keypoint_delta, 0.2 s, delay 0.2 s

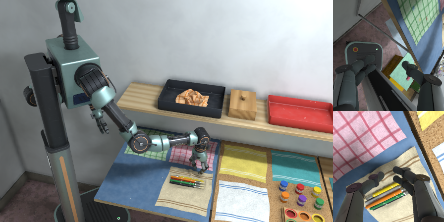R 194 1152 1138, 1 100 4, 73 2 -69, 18, tips 0 -18 145, 12 18 146, -12 18 146. L -351 1141 1436, 39 83 -40, 42 -55 -72, 59, tips 0 39 146, 12 -38 146, -12 -38 146. Base. Camera 1975, 1 56 83, 100 -2 0

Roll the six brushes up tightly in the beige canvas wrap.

R487501503518501487481500504t500508498i500494499m500494499 L500500500502498497498502503t500500500i500500500m500500500 B500500500
